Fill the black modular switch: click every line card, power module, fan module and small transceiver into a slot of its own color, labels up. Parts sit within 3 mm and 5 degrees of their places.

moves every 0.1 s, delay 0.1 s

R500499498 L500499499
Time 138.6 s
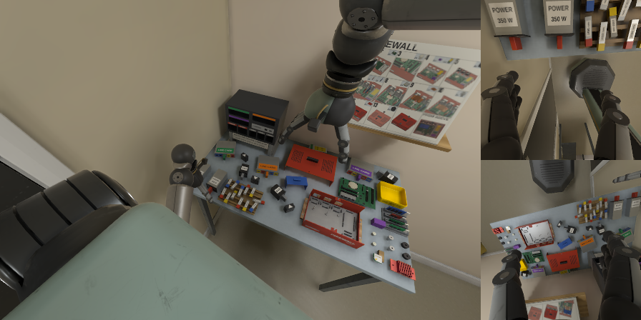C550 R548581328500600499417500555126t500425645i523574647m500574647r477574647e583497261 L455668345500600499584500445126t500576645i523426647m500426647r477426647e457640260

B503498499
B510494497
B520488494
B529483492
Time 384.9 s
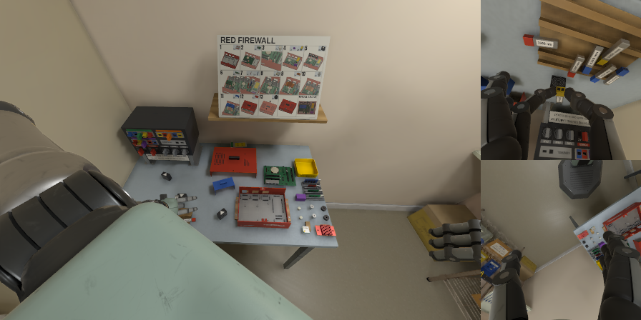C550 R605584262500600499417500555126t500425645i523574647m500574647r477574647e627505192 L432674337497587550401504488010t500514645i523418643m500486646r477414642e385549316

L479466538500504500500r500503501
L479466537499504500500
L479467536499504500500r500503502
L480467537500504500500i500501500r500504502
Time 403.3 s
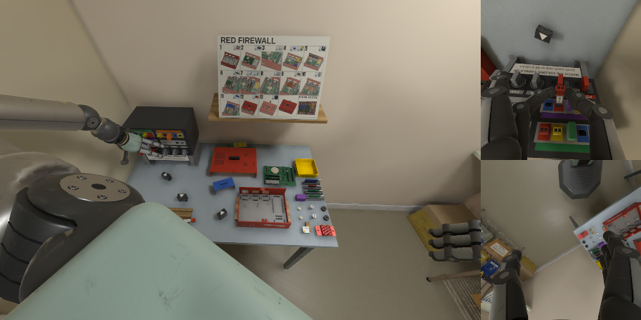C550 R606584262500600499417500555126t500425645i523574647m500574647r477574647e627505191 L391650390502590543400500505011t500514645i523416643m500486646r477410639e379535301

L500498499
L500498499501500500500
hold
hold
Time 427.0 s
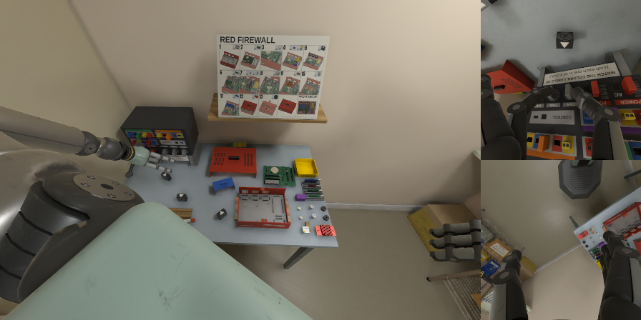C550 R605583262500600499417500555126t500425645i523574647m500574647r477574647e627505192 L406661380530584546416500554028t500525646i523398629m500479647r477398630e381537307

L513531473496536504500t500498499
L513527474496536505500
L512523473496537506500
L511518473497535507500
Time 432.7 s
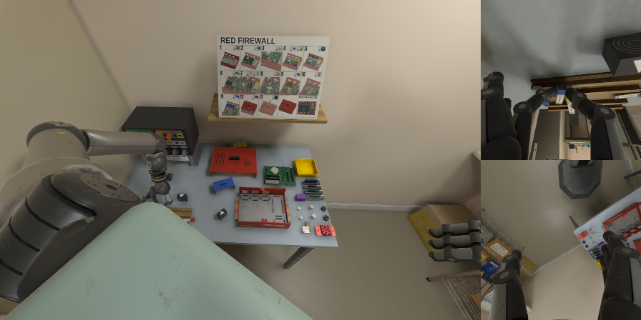C550 R605584262500600499417500555126t500425645i523574647m500574647r477574647e627505191 L412692341489591461596500471011t500516644i523410639m500488646r477410639e395575324

L499473486500499500500t500497499i500502501m500505498r500500499
L499474478500497500500r500500499
L497476482501492501500i500497498r500498498
L494480492502486502500i500497498r500498499
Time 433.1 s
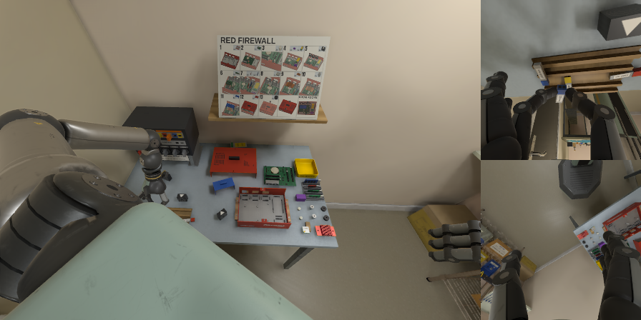C550 R605584262500600499417500555126t500425645i523574647m500574647r477574647e627505191 L412681335489591461597500474011t500516645i523413640m500488647r477413640e390565321

L492483503503478502500
L490485511504471502500
L488485516505467503500
L487484516506465504500
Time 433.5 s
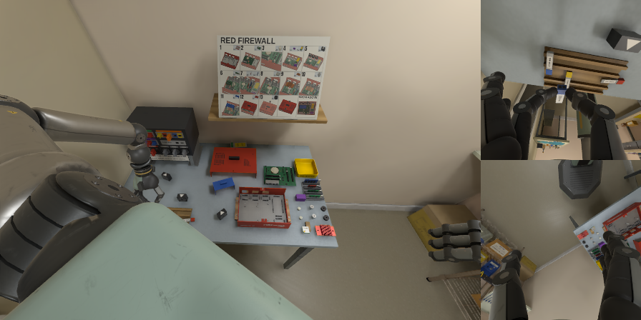C550 R605584262500600499417500555126t500425645i523574647m500574647r477574647e627505191 L408674338499593464599504509011t500516645i523411639m500488647r477410639e387554318

L487483516506464504500
L488483515506465503500t500495499m500506498
L488484515506466503500t500495498i500502501m500507497r500502501e494483487
L488483516506464504500t500494498i500504502m500508497r500504502
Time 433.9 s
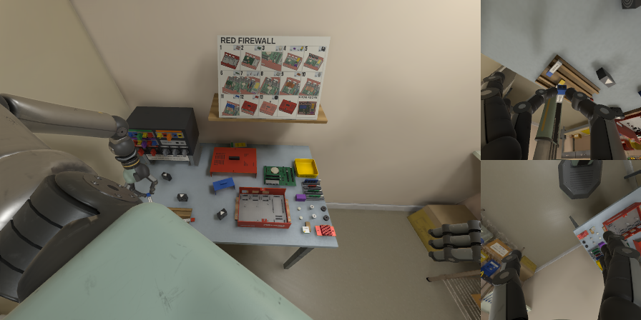C550 R605584262500600499417500555126t500425645i523574647m500574647r477574647e627505191 L403668346511596474581507558011t500516645i523411639m500488647r477410639e385544314

L489484516506464503500i500505503m500509497r500506503
L488484516506464503500t500494498i500505503r500506503
L489484516505465502500i500504503
L489483515505465500500i500504502r500504502
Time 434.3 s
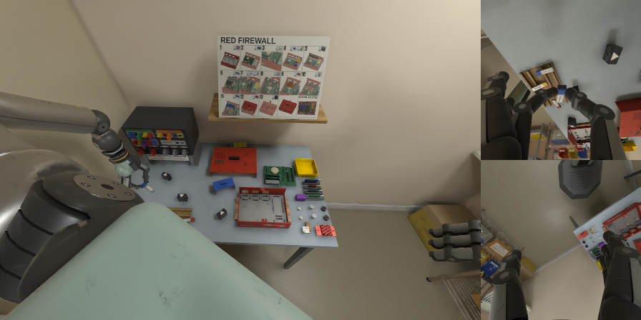C550 R606584262500600499417500555126t500425645i523574647m500574647r477574647e627505191 L398661354516598490540503592011t500516645i523416642m500488647r477416642e382537307

L488483515505464499500
L488484515504465498500
L488484516504464497500
L489484516504464496500e493499482
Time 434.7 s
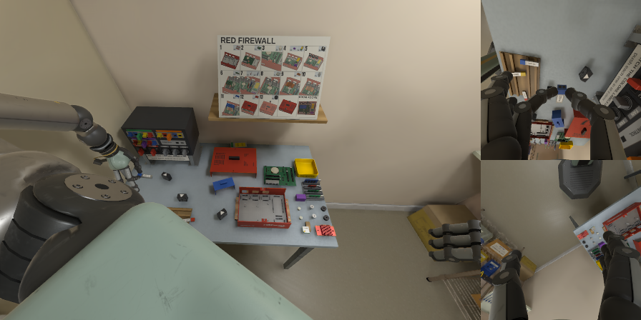C550 R606584262500600499417500555126t500425645i523574647m500574647r477574647e627505191 L393655362519598505488497599011t500516645i523419643m500488647r477419643e380532301

L489484515505465496500i500501501r500501501e493501481
L489484515505465495500e493502481
L490484515505465495500
L490484515505465495500
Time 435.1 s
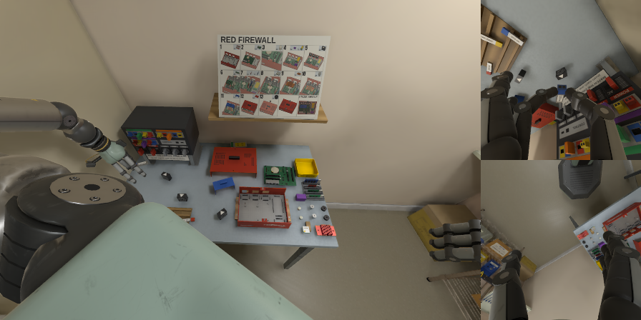C550 R606583262500600499417500555126t500425645i523574647m500574647r477574647e627505191 L388647369518596522439493579011t500516645i523420644m500488647r477420644e377532292

L490485515504465495500
L489485516504465495500
L490486515504467495500
L492486515504469495500
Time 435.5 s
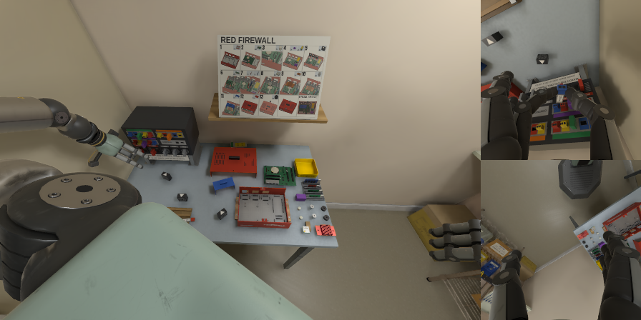C550 R606583262500600499417500555126t500425645i523574647m500574647r477574647e627505192 L382641378509593537405496531011t500516645i523420644m500488647r477420644e375533286

L494488515504476496500
L496491517503483498500
L498495519501490499500m500507497
L500498519t500496499i500496498m500504499r500496498
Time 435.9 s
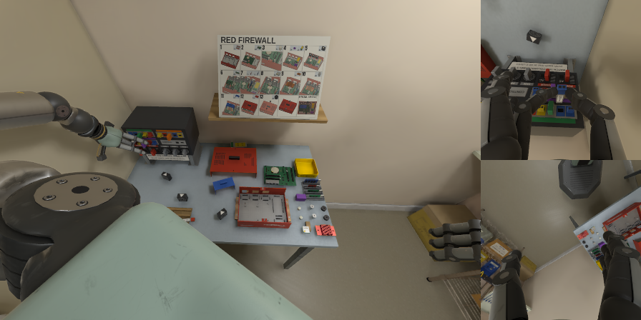C550 R606583262500600499417500555126t500425645i523574647m500574647r477574647e627505192 L380637385502591542400500505011t500516645i523420644m500488647r477420644e375535287

L501499512i500493496r500493497
L500499503i500492496r500492496
L500498499501500500500t500497499i500494496m500505498r500494496
Li500496497m500504499r500496497
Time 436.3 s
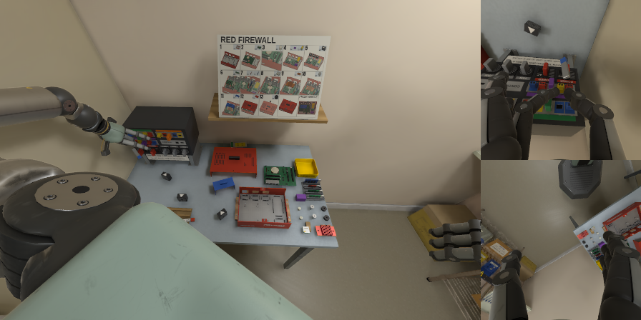C550 R606583262500600499417500555126t500425645i523574647m500574647r477574647e627505191 L380637389501591541400500504005t500513644i523413641m500491646r477413641e375537291

L500498498t500501501i500485489m500499501r500485489
Lt500497501m500502501
Lm500502501
Lt500496500m500504500
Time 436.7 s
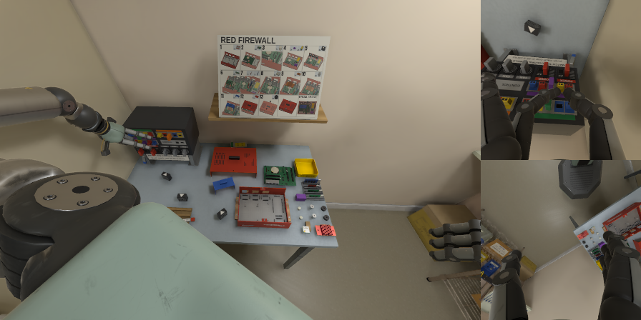C550 R606583262500600499417500555126t500425645i523574647m500574647r477574647e627505192 L380637390501591542400500503001t500512645i523399630m500493646r477399631e375537291

Lt500495500
Lt500495500m500502500r500499499
Lt500498499m500504498
Lt500497498i500502502m500507497r500502502
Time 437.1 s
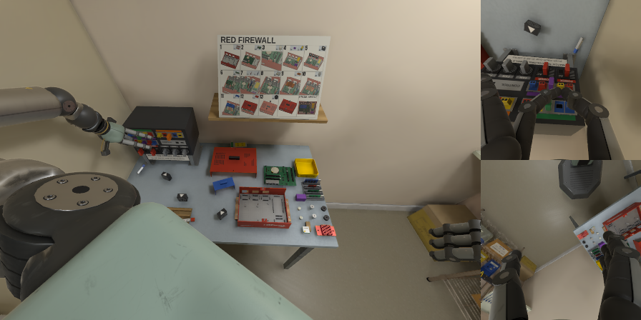C550 R606583262500600499417500555126t500425645i523574647m500574647r477574647e627505191 L380637389501591542400500503000t500509645i523398630m500494647r477398630e375537291

Lt500497498i500504503r500504503
Li500505504r500504503
Lm500506498r500503503
Li500505504r500505504
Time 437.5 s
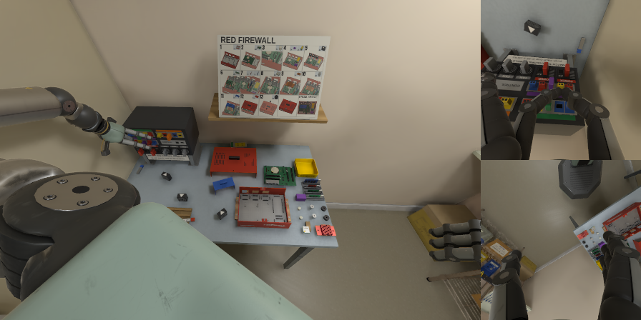C550 R606583262500600499417500555126t500425645i523574647m500574647r477574647e627505191 L380637389501591542400500503000t500509645i523402633m500495646r477402633e375537291

Li500505504r500505504
Li500505503m500505498r500503502
Lt500497499i500502502
Li500502501r500501500
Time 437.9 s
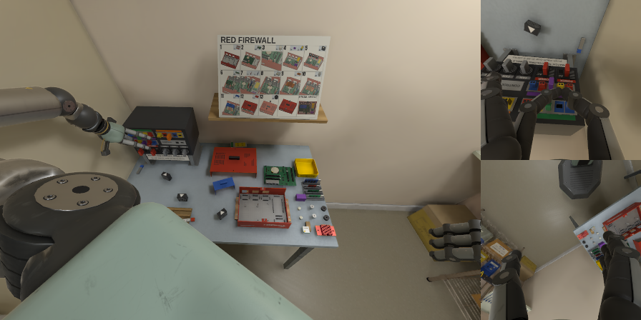C550 R606583262500600499417500555126t500425645i523574647m500574647r477574647e627505191 L380637389501591542400500503000t500509645i523408637m500495647r477407637e375537291

Li500502501r500502501
Lt500517500i500505503m500491499r500511506
Lt500522502i500498499m500490500r500513507
Lt500529504i500501500m500483504r500517509
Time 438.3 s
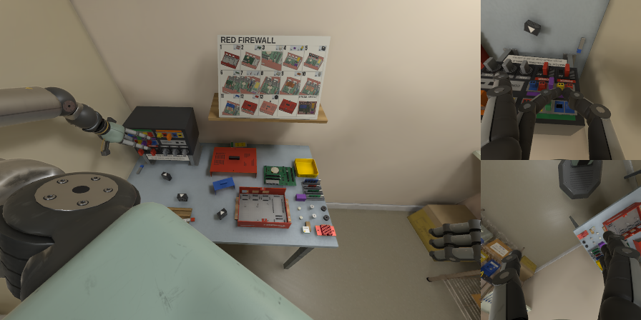C550 R606583262500600499417500555126t500425645i523574647m500574647r477574647e627505191 L380637389501591542400500503004t500515645i523414642m500493646r477412640e375537291

Lt500529502i500517509m500482505r500519508
Lt500523501m500481504r500519507
Lt500518500i500519508m500484501r500519506
Lt500513500i500520506m500486500r500520504
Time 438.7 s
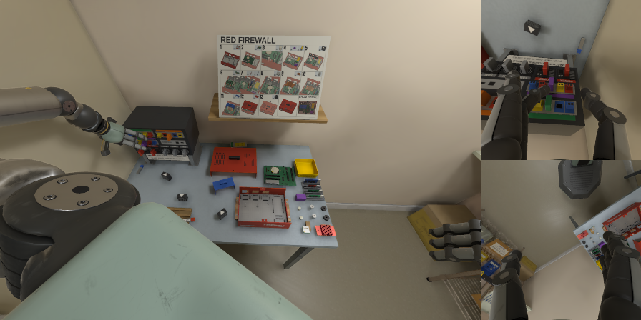C550 R606583262500600499417500555126t500425645i523574647m500574647r477574647e627505191 L380637389501591542400500503059t500546648i523432651m500470651r477436650e375537291

Lt500510500i500520505m500486499r500520503
Lt500509500i500520504m500486498r500520502
Lt500508500i500520502m500486498r500520500
Lt500508500i500520501m500486498r500520499
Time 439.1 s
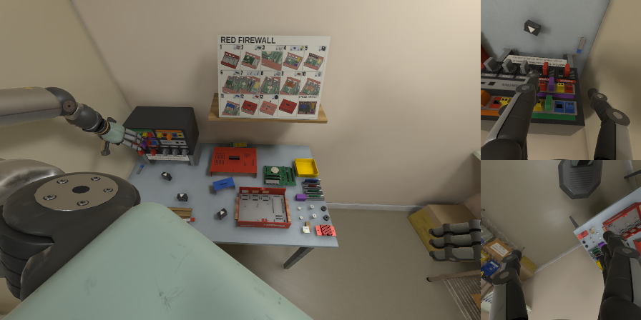C550 R606583262500600499417500555126t500425645i523574647m500574647r477574647e627505191 L380637389501591542400500503086t500557648i523461658m500454649r477460653e375537291

Lt500508499i500516500m500487497r500520498
Lt500508499r500519497
L501501497500496500500t500508499r500519496
L502505494501488500500t500508498r500518494
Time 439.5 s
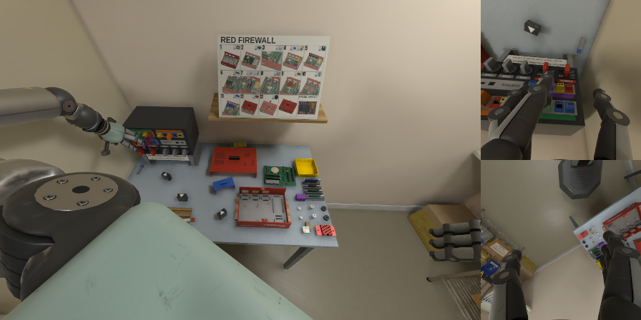C550 R606583262500600499417500555126t500425645i523574647m500574647r477574647e627505191 L380637389501591542400500503106t500565648i523480657m500442647r477480651e375537291

L504510491501480501500t500508498r500518493
L504514489501473501500t500508497r500517492
L503519488501468501500t500507498r500517491
L498524487501465501500r500516490
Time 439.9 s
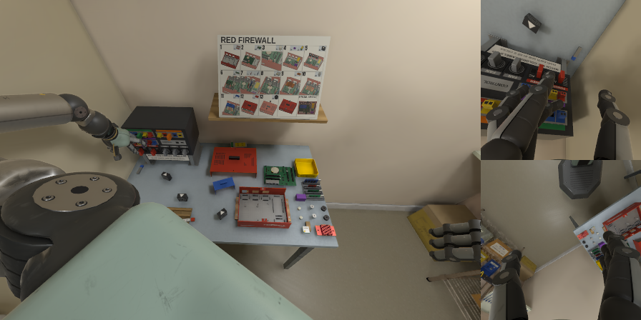C550 R606583262500600499417500555126t500425645i523574647m500574647r477574647e627505192 L381642386487590541405499470116t500574645i523481657m500441646r477501643e375538292

L492529488501465501500r500512491
L485533489501466501500r500508492
L478537489501467501500t500499500r500505493
L474539490501469501500r500504494
